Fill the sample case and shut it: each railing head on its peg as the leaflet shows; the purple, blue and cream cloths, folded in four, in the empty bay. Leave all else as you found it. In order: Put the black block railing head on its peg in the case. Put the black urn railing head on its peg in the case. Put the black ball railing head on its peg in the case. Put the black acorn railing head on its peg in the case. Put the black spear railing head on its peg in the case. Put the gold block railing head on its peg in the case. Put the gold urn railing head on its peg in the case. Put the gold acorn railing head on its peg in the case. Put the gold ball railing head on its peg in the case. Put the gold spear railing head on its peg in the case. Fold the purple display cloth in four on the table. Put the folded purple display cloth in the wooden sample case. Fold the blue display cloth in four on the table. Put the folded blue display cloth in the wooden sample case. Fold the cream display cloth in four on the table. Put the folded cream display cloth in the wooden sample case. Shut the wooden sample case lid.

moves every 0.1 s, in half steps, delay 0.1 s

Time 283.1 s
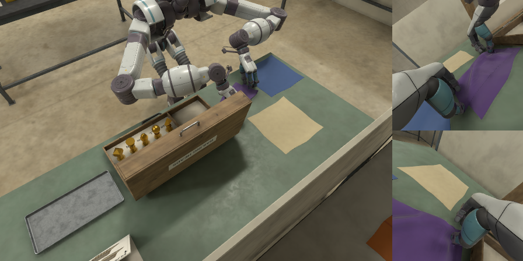C553 R543757472500600500569500428031t521532653i530584655m506583655e409717481 L568757528510598482454520587033t521469653i530416655m506416654e624730649

R503494497
R503484495
R503470497500498500500
R507460503500492500500e507478496
R507464513500484500500e497476497
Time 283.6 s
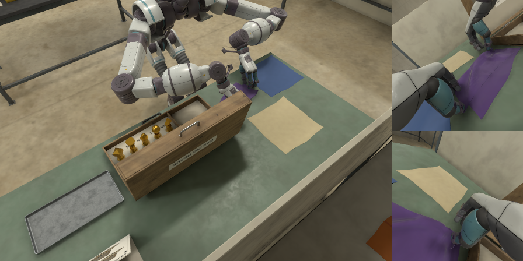C553 R544753471500600500570500429031t521532653i530584655m506583655e410716480 L568757528510598482454520587033t521469654i530416655m506416654e624730649

R502480528500474500500
R501494539500468500500
R499502541500466500500 Lt500501500
R499504541500466500500 L500506500
R499502541502466501500
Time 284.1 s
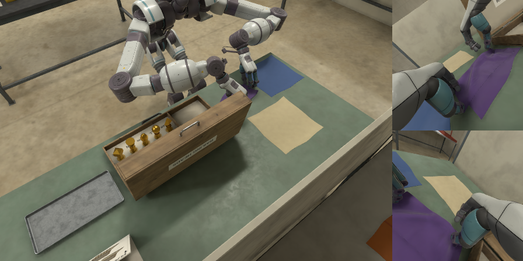C553 R545749480500600499586499450031t521532653i530584655m506583655e408713480 L568757528510598482454520587033t521469654i530416655m506416654e624730649

R499502541502466501500
R502502543502466500500 Lt501501500
R502504543502466500500
R499504541500466500500e498498500
R499504541500466500500
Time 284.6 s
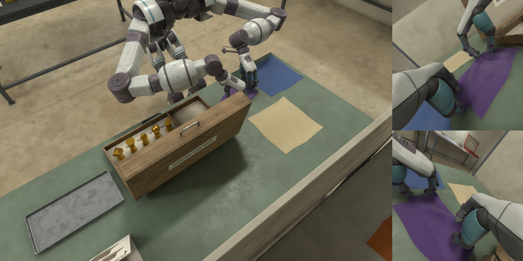C553 R545750491500600499598500480031t521532653i530584655m506583655e407715481 L568757529510598482454520587032t521468653i530416655m506416654e624730649

R499504541502468500500
R501504541502468501500
R501504541500466502500
R502504543500466500500
R500504543502466500500
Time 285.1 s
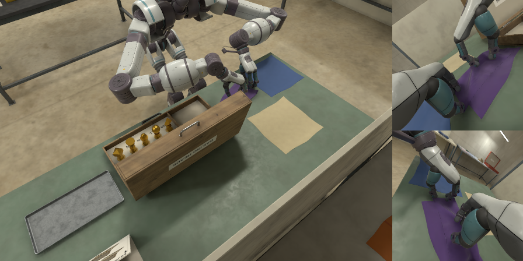C553 R544750503500600499599500511031t521532653i530584655m506583655e408716481 L568757529510598482454520587032t522468653i530416655m506416654e624730649

R499502541502466501500
R500502537500468502500e518500498
R500502535500470500500e516500498
R500502535502472500500e514504499
R501506531502476501500
